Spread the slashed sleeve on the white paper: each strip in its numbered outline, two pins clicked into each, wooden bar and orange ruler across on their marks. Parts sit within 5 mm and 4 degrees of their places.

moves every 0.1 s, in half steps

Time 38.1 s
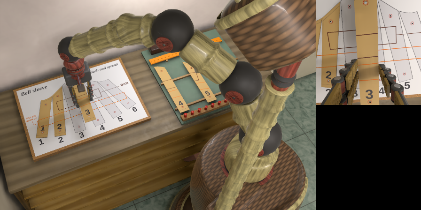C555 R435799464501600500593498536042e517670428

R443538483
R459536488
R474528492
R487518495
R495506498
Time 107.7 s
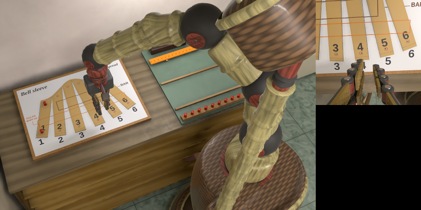C555 R460792452499600500591501540019e534657419

R612498527
R612496527
R612496527
R612496527
R612498527
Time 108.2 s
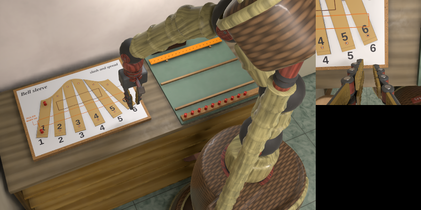C555 R489792459499600500591501540019e552650418

R612498527
R612496527
R612496527
R612498527
R611498529
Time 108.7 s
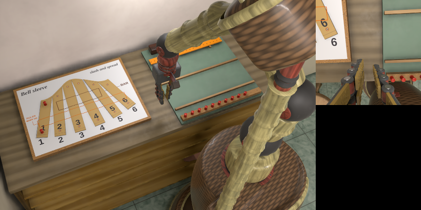C555 R518792465499600499591501541019e567646415

R611496529
R613496528
R612496527
R612498527
R613498528
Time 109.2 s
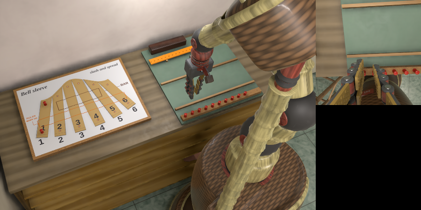C555 R547792472498600499591502541019e578644411

R613498528
R613498528
R613500528
R613502528
R611506529
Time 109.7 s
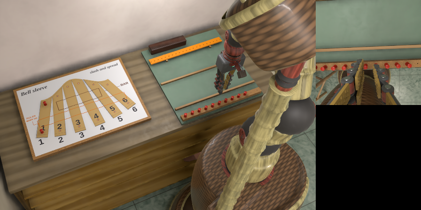C555 R575793479498600499591502541019e584644412

R610512527
R607520525
R593524523
R575526518
R551522514
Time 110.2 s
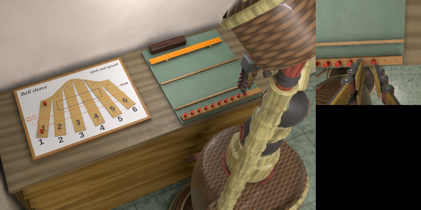C555 R598799484498600499591502540019e590647421

R533516509
R515508504
hold
R500496500501500497500
hold
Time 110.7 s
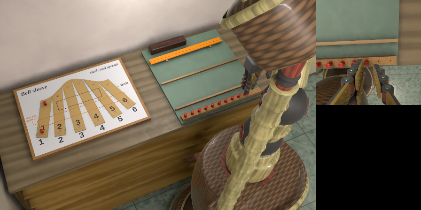C555 R601801485500600500591500540019e591648424

hold
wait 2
R499498498
R496498497
hold
hold
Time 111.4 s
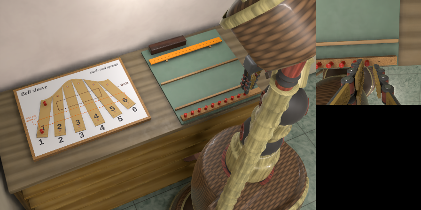C555 R601801485500600500591500541019e591648424

hold
R498504496
R496514497
R496522497
R497524499
R499526498
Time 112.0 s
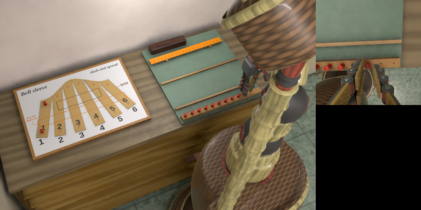C555 R600806485500600500591500541019e591650427

R501524497
R501516497
R499508498
R499502498
hold
